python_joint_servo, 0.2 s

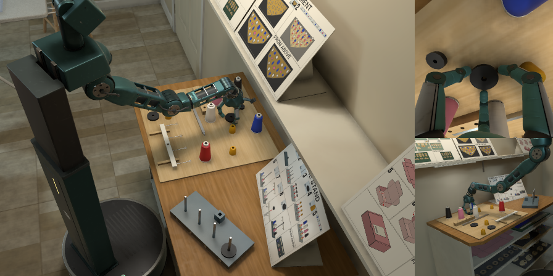R joints 15 46 50 16 -59 155, 665 -128 24, 0 0 -100, -99 -12 0, 61, tips 0 -36 153, 34 20 153, -35 20 153. Torso joints 640. Base. Camera -432 -1073 1440, 48 48 -74, 74 -68 4
arm.servo_j([0.260, 0.798, 0.876, 0.283, -1.028, 2.703])
arm.gripper.move(0.061)
arm.move_thumb(0.000, -0.036, 0.153)
arm.move_index(0.034, 0.020, 0.153)
arm.move_middle(-0.035, 0.020, 0.153)
torso.move(0.640)
base.move(0.000, 0.000, 0.000)

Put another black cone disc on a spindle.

arm.servo_j([0.261, 0.801, 0.857, 0.292, -1.015, 2.686])
arm.gripper.move(0.046)
arm.move_thumb(0.000, -0.031, 0.151)
arm.move_index(0.024, 0.014, 0.150)
arm.move_middle(-0.024, 0.014, 0.150)
